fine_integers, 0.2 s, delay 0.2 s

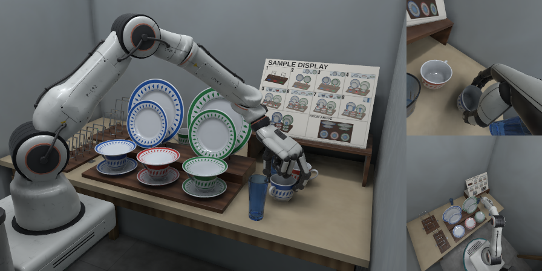R 575 -473 825, 0 -1 -100, -13 -99 1, 72, tips 21 19 177, 34 112 178, 9 113 178, -14 60 80, -31 59 73. Base. Camera -469 -672 1367, 85 40 -35, 43 -90 1
57541,-47278,82472,31257,-1984,47,7216,2147,1930,17689,3408,11214,17792,935,11337,17781,-1445,6013,8013,-3091,5915,7258,0,0,0

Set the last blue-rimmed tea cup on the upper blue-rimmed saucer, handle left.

57467,-45958,84995,31206,-2755,39,5725,2234,3494,17561,3328,10377,17703,913,10590,17662,-1479,6059,7992,-3029,5909,7246,2,-1,0
